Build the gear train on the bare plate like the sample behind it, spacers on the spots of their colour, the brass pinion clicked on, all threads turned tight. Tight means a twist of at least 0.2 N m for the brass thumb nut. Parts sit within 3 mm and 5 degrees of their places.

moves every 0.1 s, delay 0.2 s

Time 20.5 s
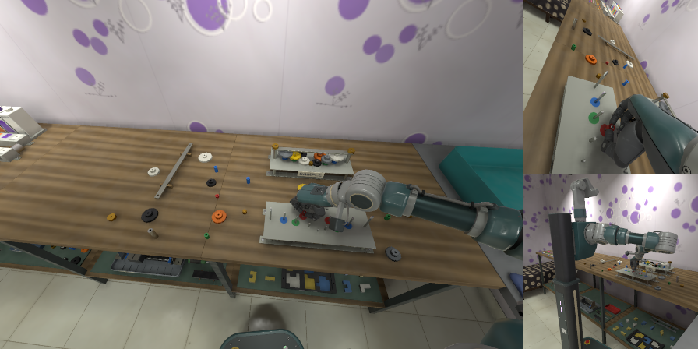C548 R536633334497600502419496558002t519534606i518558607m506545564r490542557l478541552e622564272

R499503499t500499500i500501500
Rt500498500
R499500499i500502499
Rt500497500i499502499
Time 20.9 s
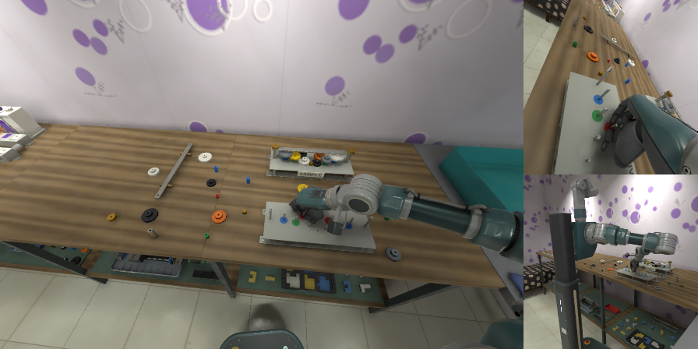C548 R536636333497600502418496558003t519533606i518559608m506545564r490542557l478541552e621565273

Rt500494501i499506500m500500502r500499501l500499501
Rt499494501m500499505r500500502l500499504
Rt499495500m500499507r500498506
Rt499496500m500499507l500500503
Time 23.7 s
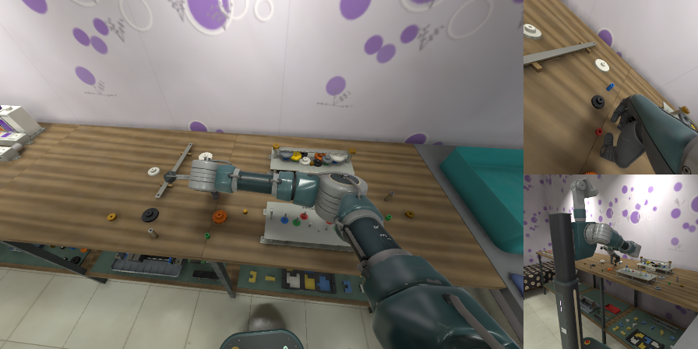C548 R465638360500600500501500600011t517528606i517565608m506543574r490540566l478539560e547586317

hold
hold
R500500500
hold
hold
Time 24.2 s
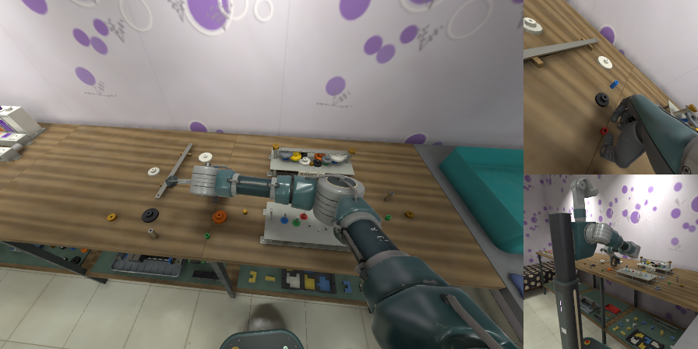C548 R464642360500600500501500600011t517528606i517565608m506543574r490540566l478539560e546588317

hold
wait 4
R498505497
R497510495
R498514495
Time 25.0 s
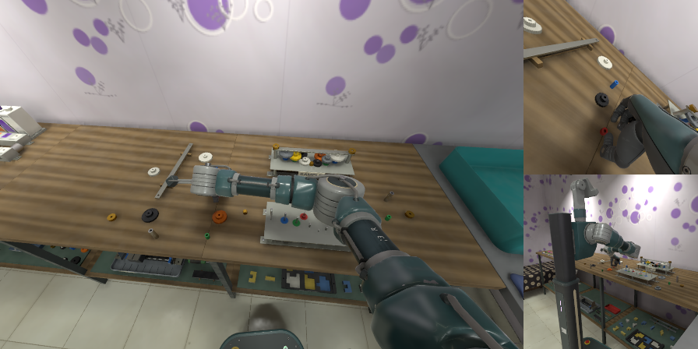C548 R464642360500600500501500600011t517528606i517565608m506543574r490540566l478539560e546588317

R499512497t500503500i500497500
R499508498t500505500i500495500
R499503499
Ri500495500
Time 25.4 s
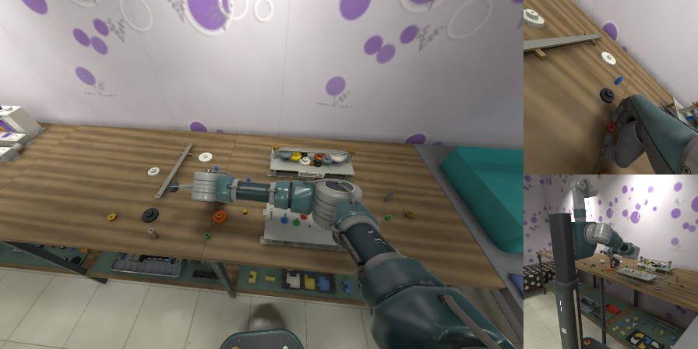C548 R464647359500600500501500600009t517529606i518564608m506543574r490540566l478539560e546591316

Rt500502500i500496500
Ri500496500
Rt501500500i500500501
Rt500500499i500499499m500500499r500500499l501500499
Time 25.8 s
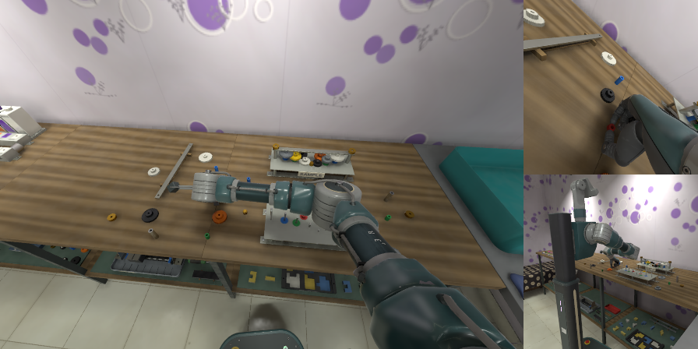C548 R464647359500600500501500600003t517533607i518559607m507543574r490540566l478539560e545591315

Rt501502498i501497498m500500497r500500497l501500497
Rt500502498
Rt500503499i500496500m500500497r500500497
Ri500497500m500500497r500500497l500500498
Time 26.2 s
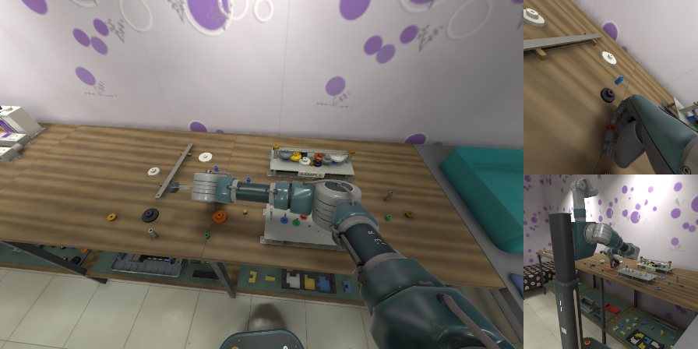C548 R464647359500600500501500600002t518534606i519558606m507543572r490540565l479540558e545591315

R499496499m500500497l500500498
R500487499t500503499i500497499m500500497r500500497l500500498
R500472499i501496499m500500497r500500497l500501498
R499457499e502480509
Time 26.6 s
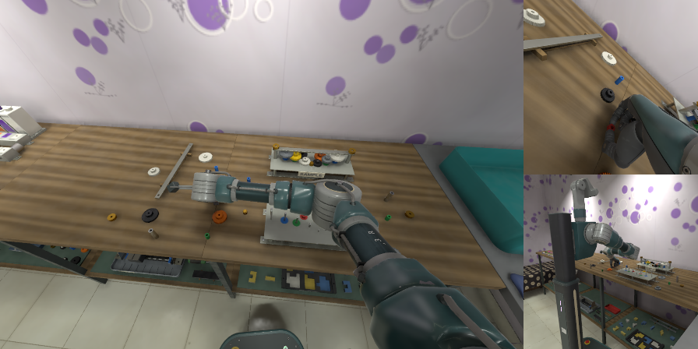C548 R464645359500600500501500600001t517534606i518558607m507543568r490540561l479540555e546590316

R503449498m500501498r500501498l500501498e505475511
R510447496e510475510
R523458491
R539475486500499500500i500496498m500500499r500501499
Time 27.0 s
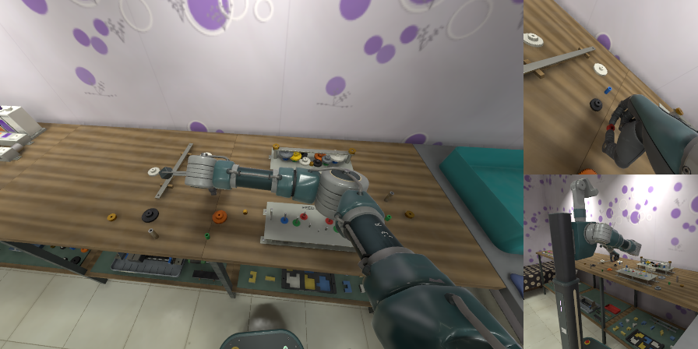C548 R465629359500600500501500600002t517534606i519558608m507544566r490541559l478541553e547584318

R552490482500498500500
R557497481500498499500e558499487
R556499481500498499500e558496483
R555500481e557495479
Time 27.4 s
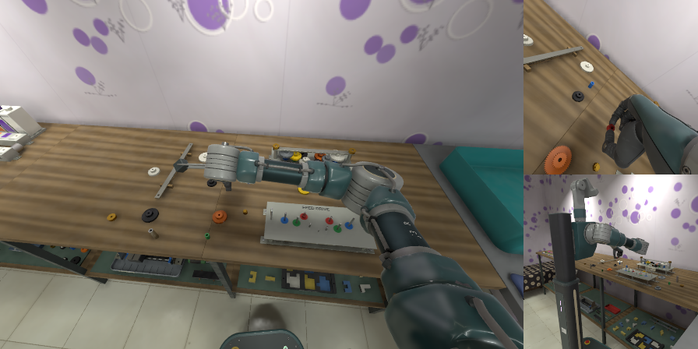C548 R481620354499600500499500600002t517534606i518557608m507544565r490542558l478541553e561580318

R555500480499498500500e557496473
R555500480e557493469
R555499481500498500500
R556500481
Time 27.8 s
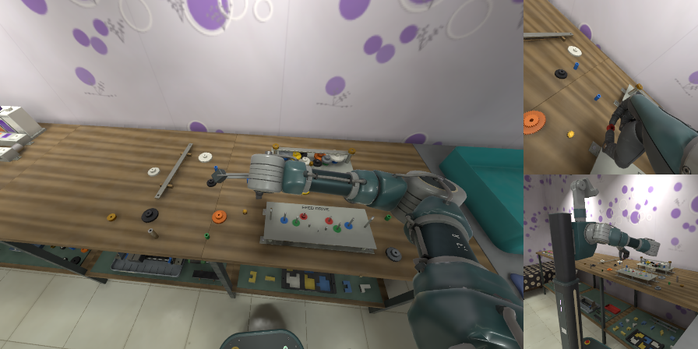C548 R504620346499600500497500600002t517534606i518557608m507544565r490542558l478541553e584579310

R556500481500499499500
R555500481500499499500
R555499481500498499500
R555500481500498500500
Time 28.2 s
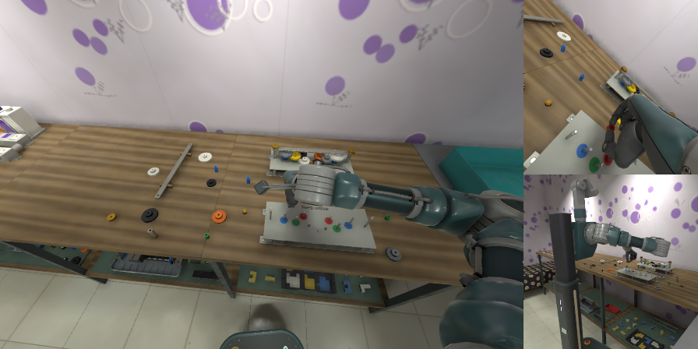C548 R527620339500600500495500600002t517534606i518557608m507544565r490542558l478541553e606574294

R553504482
R548509483499499500500
R536514487
R519518493500499500500
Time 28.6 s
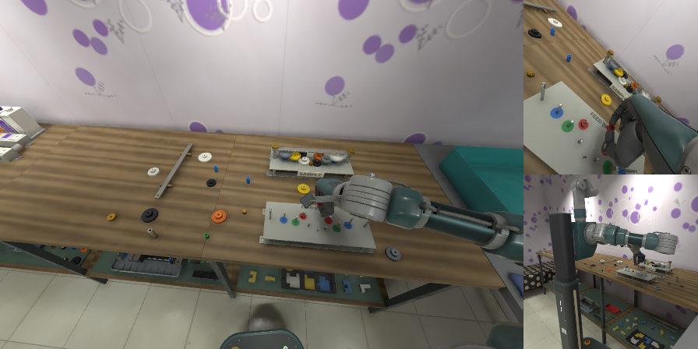C548 R548621332500600500493500600002t517534606i518557608m507544565r490542558l478541553e622565270

R505517498
hold
hold
hold
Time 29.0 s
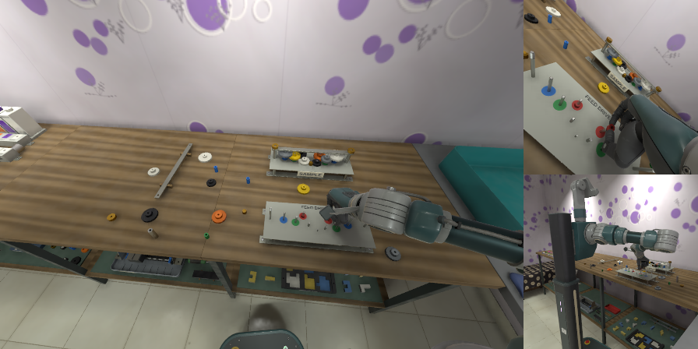C548 R556627329499600500492500600002t517534606i518557608m507544565r490542558l478541553e626560260

hold
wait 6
R499501499503500500500
R499503499505500500500
R499504499505500500500
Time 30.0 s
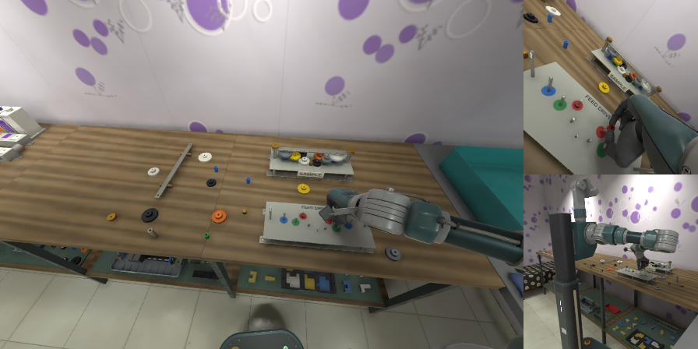C548 R556627329499600501492499600002t517534606i518557608m507544565r490542558l478541553e626560260

R499504499503500501500
R499504499502500501500
R500505499
Rt501503499i501495497r499501500
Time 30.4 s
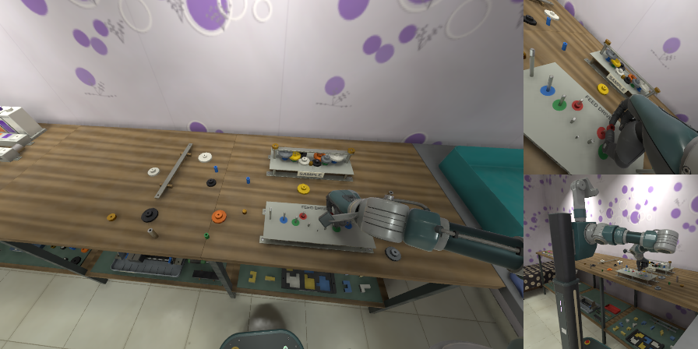C548 R556629330498600506492494599002t517534606i518557608m507544565r490542558l478541553e626560259

hold
R499500499
hold
hold
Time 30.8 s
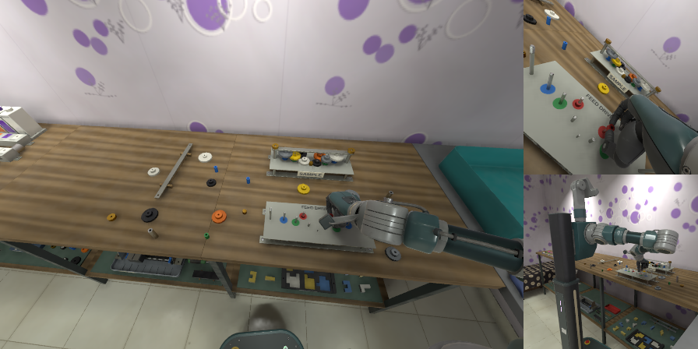C548 R556630330498600506492494599002t518534606i519557607m507544565r490542558l478541553e626560259

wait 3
R499504499
R499510499
R499513499
R499511499t500502499i500497498
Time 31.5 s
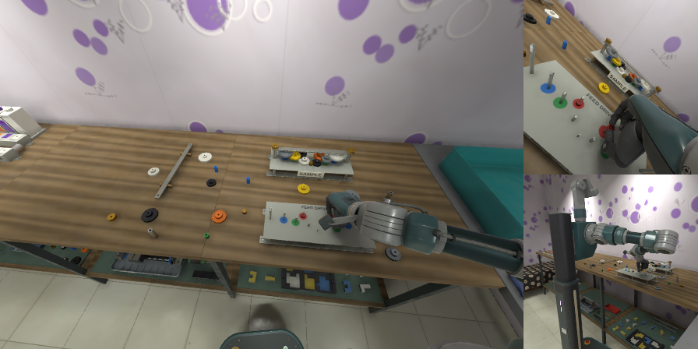C548 R556631330498600506492494599002t518534606i519557607m507544565r490542558l478541553e626561259

R499506499t500501500i500499500
R499503499t500499500i500501500
Rt500498500i500501500
Rt500498500i500502500
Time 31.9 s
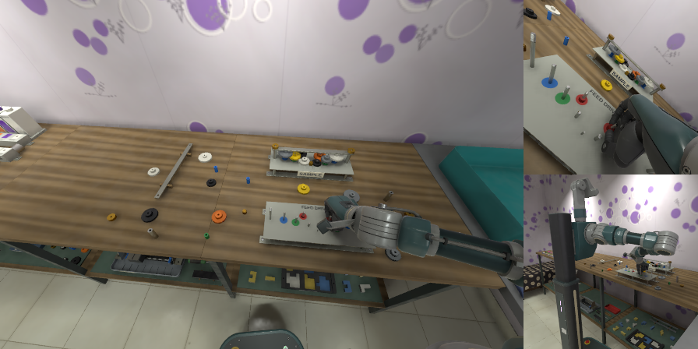C548 R556635329498600506492494599002t518533607i518558608m507544565r490542558l478541553e626562260

Rt500497500i500502499
Rt500494500i499506499m500500502r500499501l500500501
Rt500494500i499506500m500499505r500500502l500500503
Rt499494501m500499507r501497504
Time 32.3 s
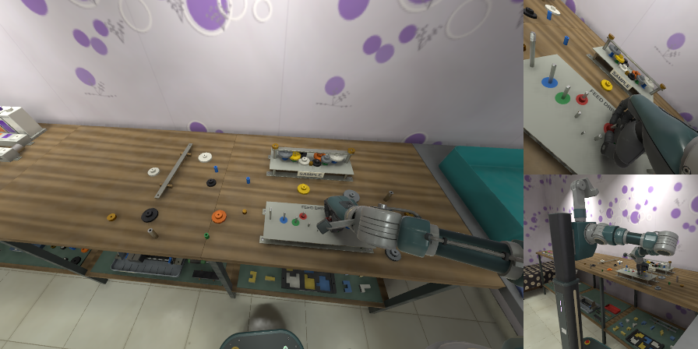C548 R556635330498600506492494599006t518531606i518560607m507544565r490542558l478541553e626563260

Rm500500506r501497504l500500503
R499495499m500500504r500498504
R499487499m500500503l500500502
R499474499t500501500r500501503l501498503
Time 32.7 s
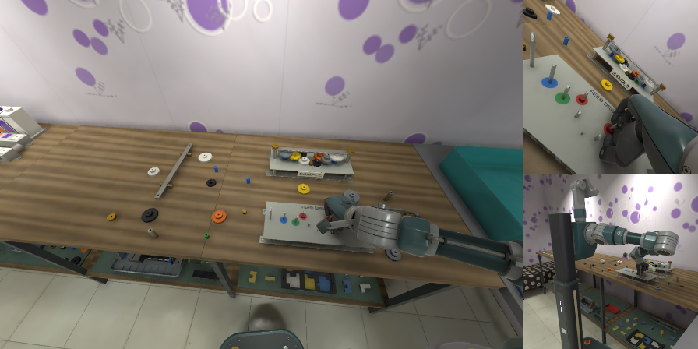C548 R556635329498600506492494599014t517525607i517565608m507544572r490539563l478541556e626562260

R499463499t500503500l500500501
R499461499l500500501
R499468499t500503500l500500501
R499480499
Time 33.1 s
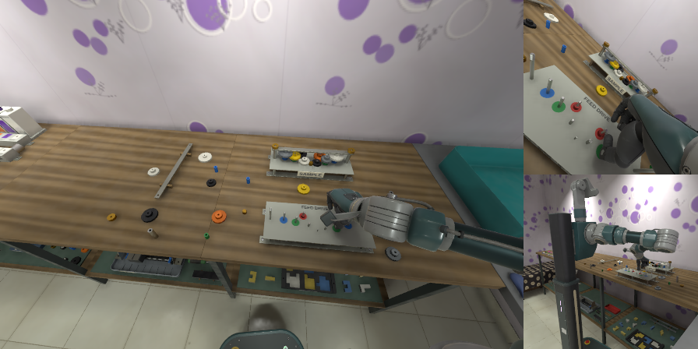C548 R556624330498600507492493599013t517526607i517565608m507543574r490540565l478540558e626559258

Rl501499501
R499498499
hold
hold
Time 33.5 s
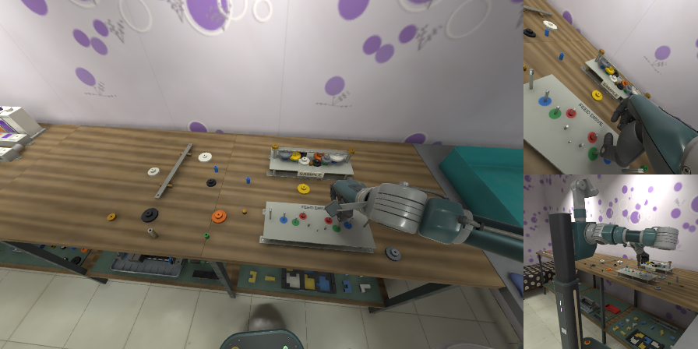C548 R556617330498600506492493599010t517529607i517566608m507543574r490540566l479539560e627557256

Rt501499501i500501502
Rt501493509i498509511
Rt501479516i497524517
Rt500468516i498532514
Rt498467508i500526506
Rt498479501i501516499
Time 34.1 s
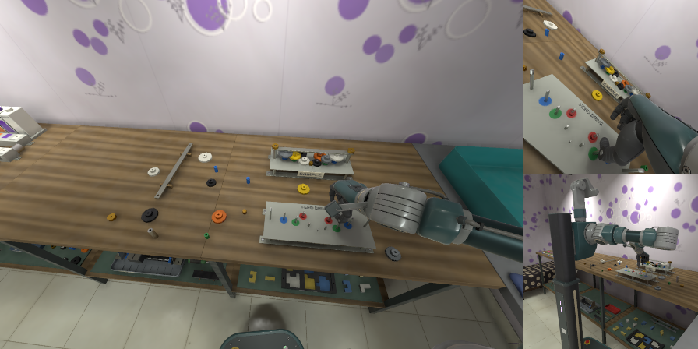C548 R556618330498600506492493599041t518510623i514589625m507543574r490540566l479539560e627557256

Rt498490498
hold
hold
R499496499
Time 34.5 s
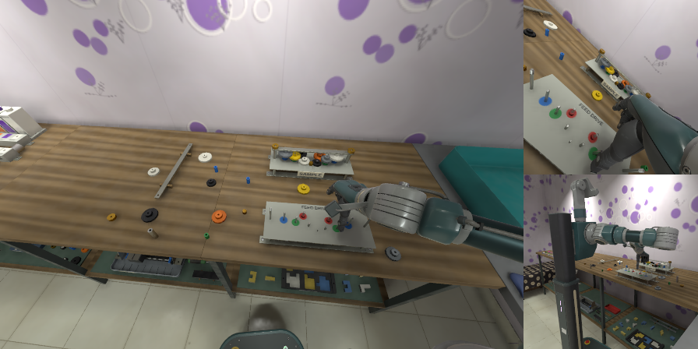C548 R556618330498600506492493599070t516489623i515605624m507543574r490540566l479539560e627557256

R499491499
R499485499
R501482499
R509482501
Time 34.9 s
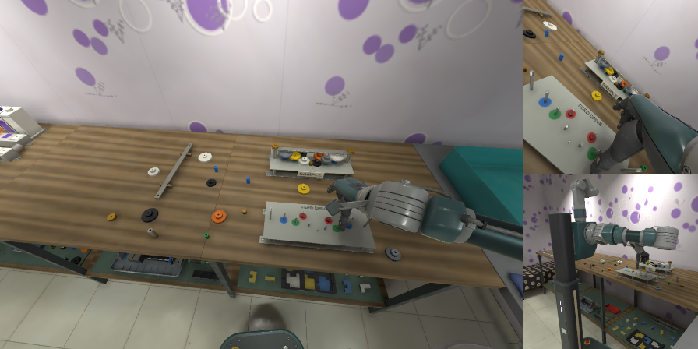C548 R556616329498600506492494599071t516488623i515605624m507543574r490540566l479539560e627556256

R518486502500498499500t500503501i500497501
R526493504499494499500t500508501i500492501
R530499504499491499500t500511501i500489501
R532503505499491500500t499511500i500488500
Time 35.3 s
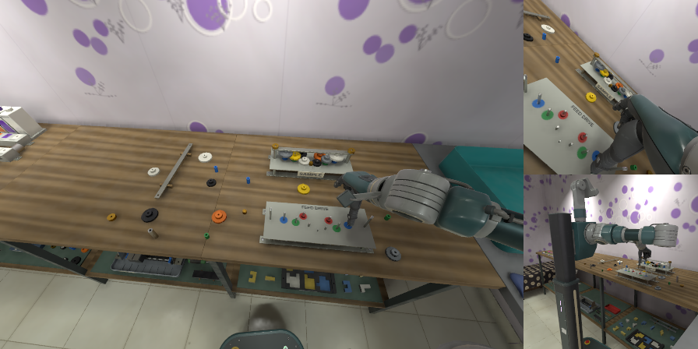C548 R561609330499600506490494599069t516489623i515604624m507543574r490540566l479539560e628553252

R532505504499491500500t499512500i500488500e501492478
R531506504499492500500t500512500i500487500e500494481
R531506505500492499500t500514500i500487500
R532507504499492499500t500512500i500488500
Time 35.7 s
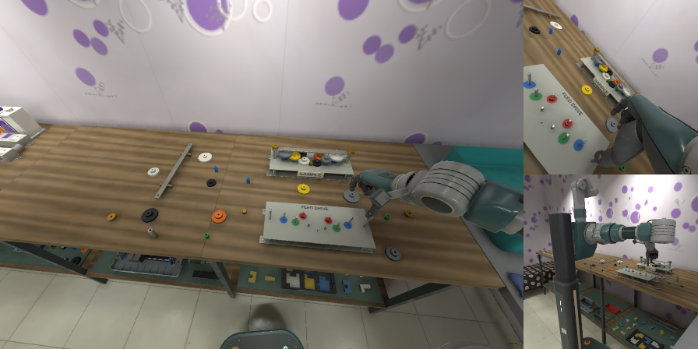C548 R574611332499600504477496597047t515504624i515588625m507543574r490540566l479539560e629548242

R531506505499492499500t500511500i500488500
R531506505499492499500t500509500i500488500
R531507504499492499500t500509500i500495500
R531508504499492500500t500509500i500495500
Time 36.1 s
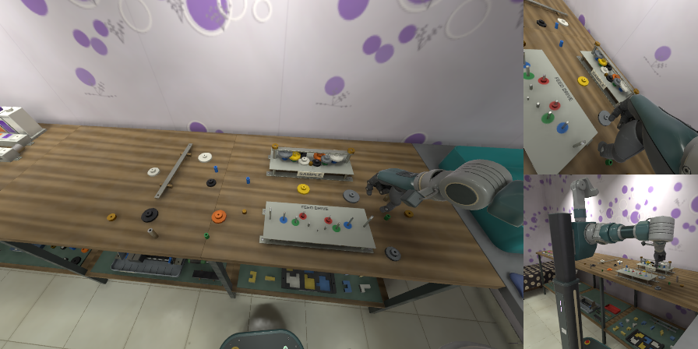C548 R587614335499600503467497594024t515518624i515572625m507543574r490540566l479539560e628546238

R531508504499491499500t500501499i500496499
R528509504499491499500t500504499i500491499m500500497r500501498l500500498
R525510504499491499500t500502500i500499500m499500500r500500501l500499500
R521514503t500503500i500499500r499500500l500500499
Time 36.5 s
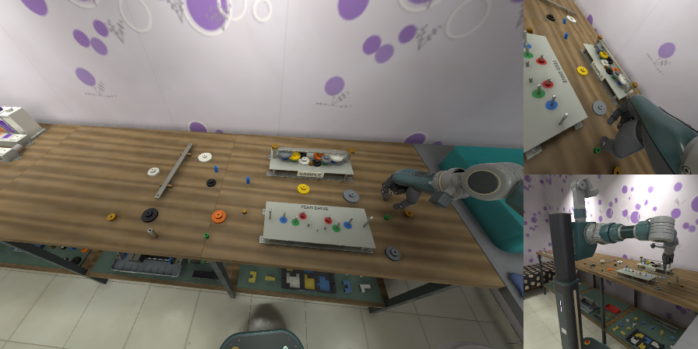C548 R600617337500600501456499590013t515526624i515565625m507543574r490540566l479539560e628546238

R517518502t500499501i500503501r500500501l500500501
R509523500t499500500i499500500
R503525500t500501500i500502500r500500501
R499523499t500501500
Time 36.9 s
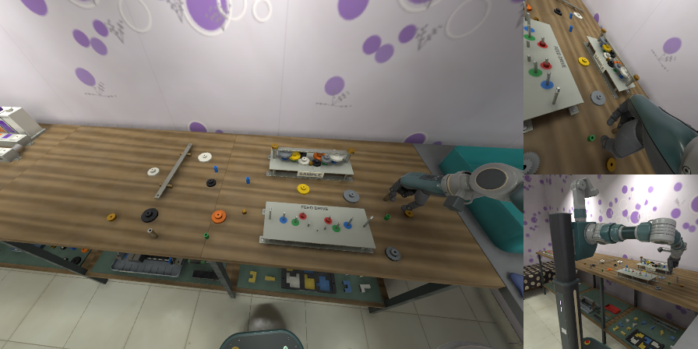C548 R609624338500600500451500587011t515527624i516564625m506543574r490540565l479539559e628548241

R498519499i500501500
R499514499
R499510499
hold
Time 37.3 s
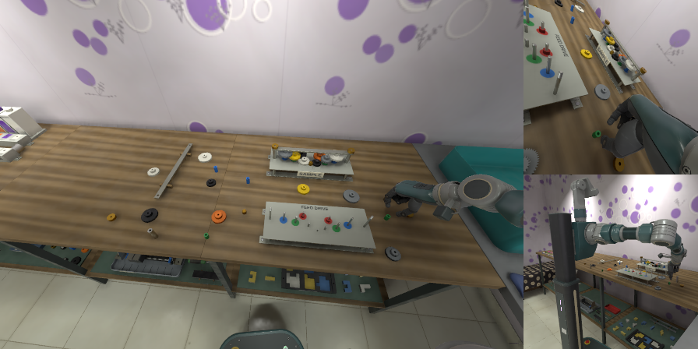C548 R609633338500600500451500587011t515528624i516565625m506543574r490540566l479539560e628550244

hold
hold
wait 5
R498506497
R497513495
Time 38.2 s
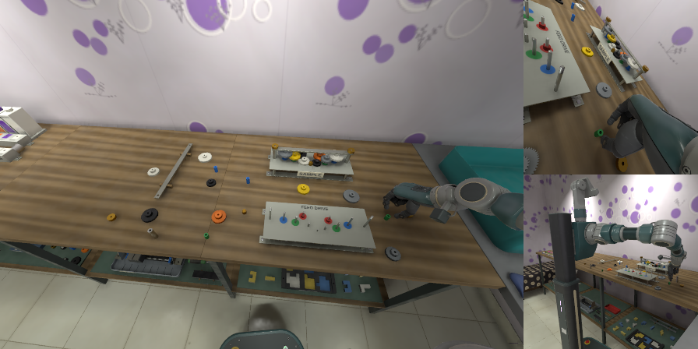C548 R609635338500600500451500587011t515528624i515565625m506543574r490540566l479539560e628550245

R498516495
R499514498t500503500i500498500
R499509499t500505500i500496500
R498504499
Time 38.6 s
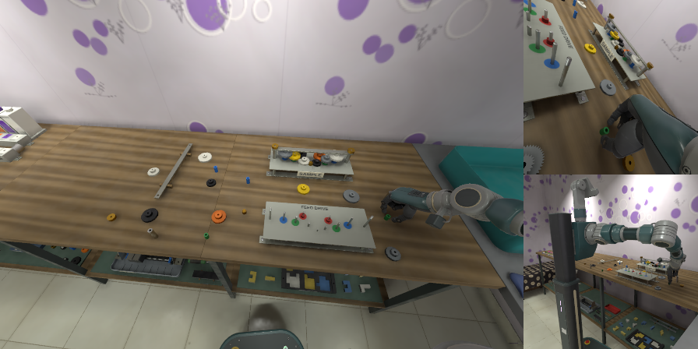C548 R609640337500600500451500587011t515528624i515565625m506543574r490540566l479539560e628551246

Rt500504500i500496500
Rt500504500i500496500
Rt500504500i500496500
Rt500502500
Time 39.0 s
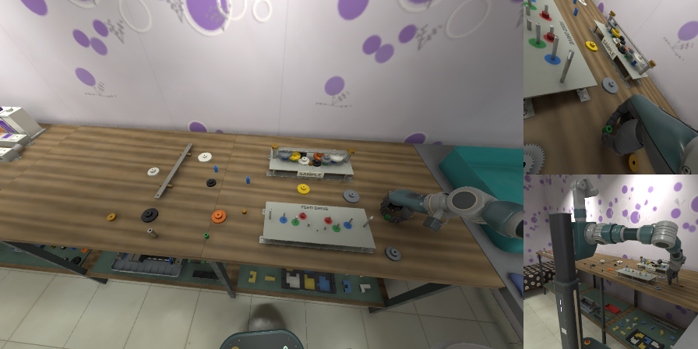C548 R609642337500600500451500587003t515533624i516561625m506543574r490540566l479539560e628552247

Rt500503499i500496499r500500499
Rt501508497i502492497m501500497r500500497l500500497
Rl501500497
Rt501510497i502491497m500500497r500500497
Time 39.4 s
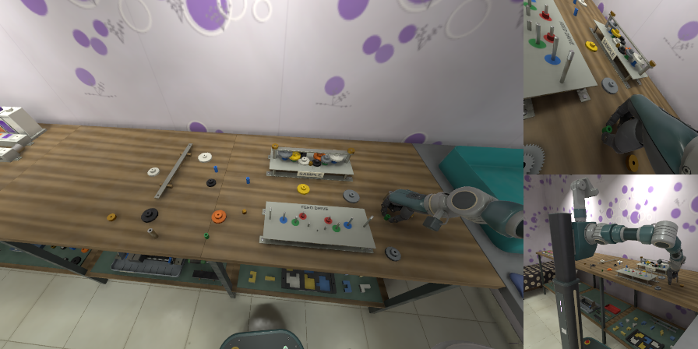C548 R609642337500600500451500587002t515534625i516559626m506543574r490540566l479539559e628552247

Ri501492498m500500497r500500497l501501497
R499495499t501509498m500500497
R499486499m500500497r500500497
R499471499i501491497m500500497r500500497l500500498
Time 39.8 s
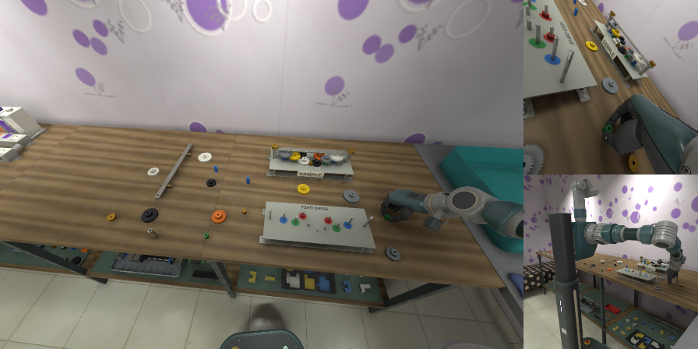C548 R609642337500600500451500587000t515536624i516559626m506543570r490540562l479540555e628552247

R498457499
R493451497500499500500m500500497r500501497l500500498
R485452494500498500500
R474462491500494500500m500500497l500501498
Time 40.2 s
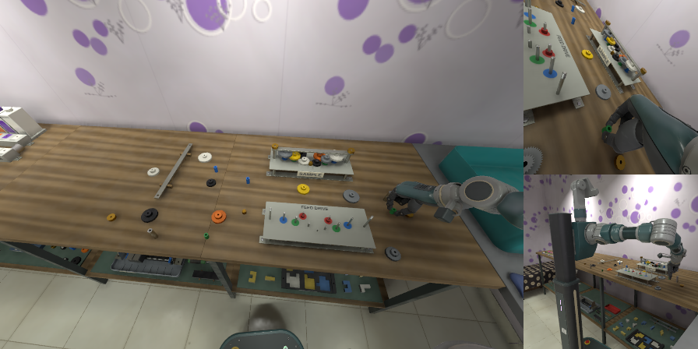C548 R608627337500600500451500587001t515535624i516558626m506544566r490540558l479540553e628547241

R465474489500487500500
R457485487500482500500m500501498r499501499l500501499
R450490485500480500500e501507503
R445491484500480500500
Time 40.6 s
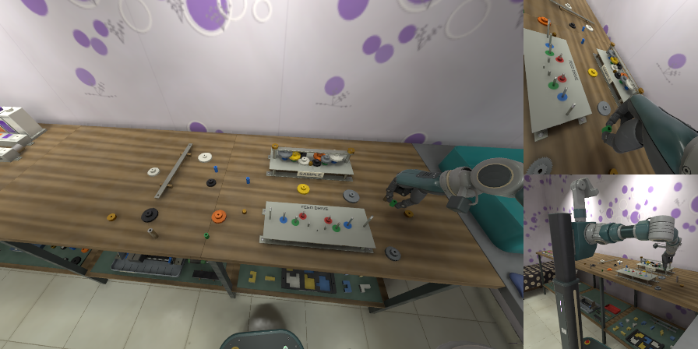C548 R598615334500600500441500580001t515535624i516558626m507544564r490541557l478541551e628545238

R444490483500480500500r500502499l500501500
R447492483499480500500
R452495485499479500500
R459502487500483501500
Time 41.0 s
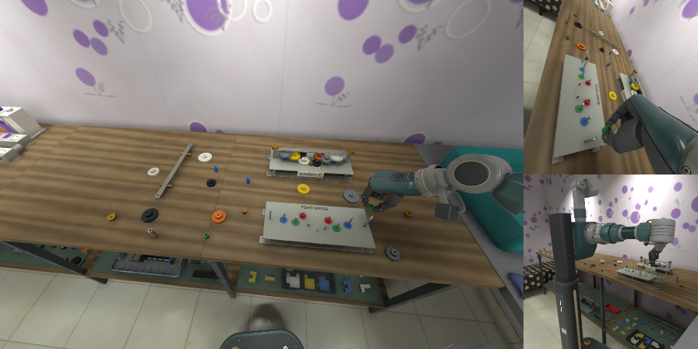C548 R574611326501600500419500558001t515535624i516558626m507545563r490543556l478542551e628548242

R466511489500489501500
R476518492500495500500
R487521496
R496517498
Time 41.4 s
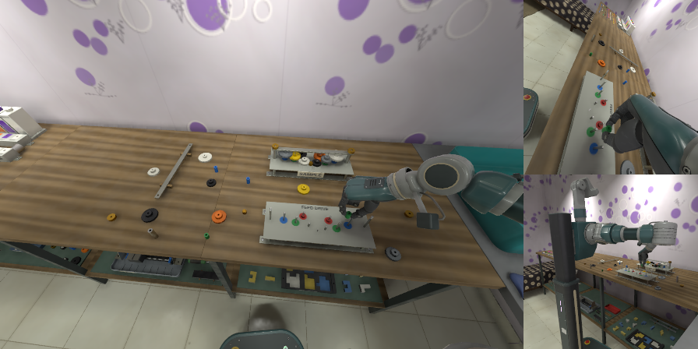C548 R561614323500600500410500543001t515535624i516558626m507545563r490543556l478542551e628551247

hold
hold
hold
hold
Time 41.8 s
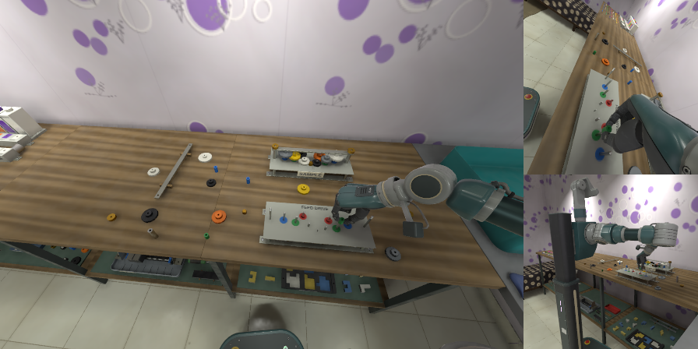C548 R560619322500600500410500543001t515535624i516558626m507545563r490543556l478542551e628552250

R499500500
hold
R499500499
hold
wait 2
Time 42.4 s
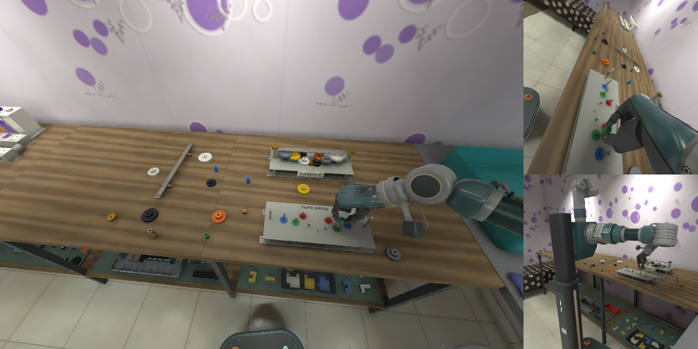C548 R560619322500600500410500543001t515535624i516558626m507545563r490543556l478542551e628552250

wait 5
R500502500500500502500
R501505501501500503500
R501507501
R499506500
R498503499
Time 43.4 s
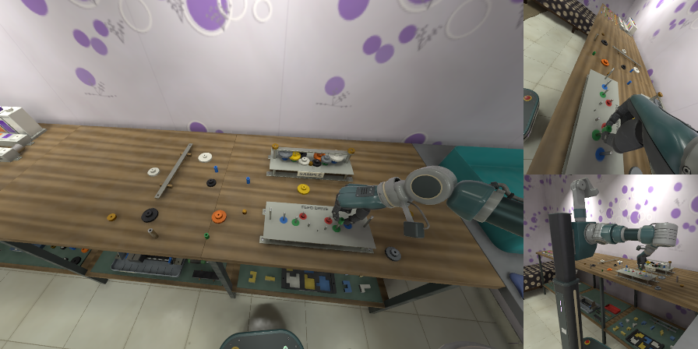C548 R560621322498600500410498543001t515535624i516558626m507545563r490543556l478542551e628552249

hold
R499500499
hold
hold
